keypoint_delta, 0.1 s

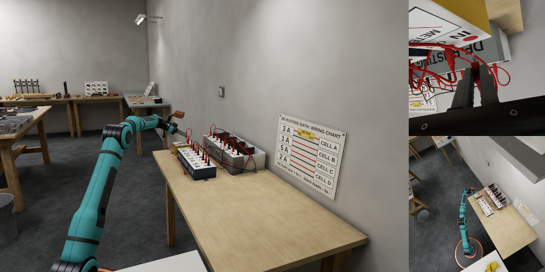R -133 497 1700, 90 44 1, -1 0 100, 10. Camera 619, 0 28 96, 100 -1 0

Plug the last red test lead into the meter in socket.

R500505500502496511502496491
